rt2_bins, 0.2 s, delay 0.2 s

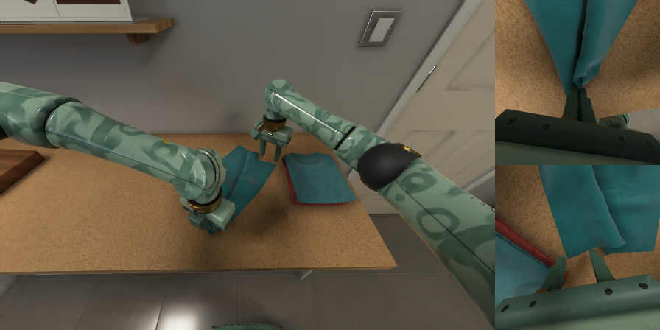R 628 -78 870, 0 1 -100, 52 86 1, 43. L 380 86 850, 0 1 -100, -46 -89 -1, 4. Base. Head 0 46. Camera 194 0 1266, 70 0 -72, 0 -100 0

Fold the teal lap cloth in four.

0 128 128 128 128 128 128 155 128 128 128 128 128 128 247 128 128 128 128 128
